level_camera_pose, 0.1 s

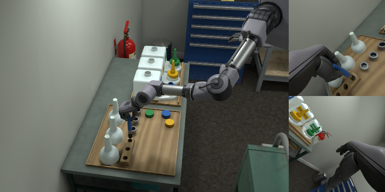R 619 999 1750, -23 77 60, -81 -49 33, 96, tips 15 -12 123, 26 105 124, 5 106 125, -16 106 122, -40 102 103. L -93 1027 1075, -1 100 -1, 91 0 -41, 11, tips 15 -31 125, 21 -58 126, 5 -56 125, -11 -40 59, -27 -38 55. Base. Camera 1234, -1 63 77, 100 1 0
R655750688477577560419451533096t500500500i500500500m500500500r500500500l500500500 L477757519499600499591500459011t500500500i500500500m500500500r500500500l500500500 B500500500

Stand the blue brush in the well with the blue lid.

L482749528500600500588500452000t502483495i499510496m500507496r500499498l500499498
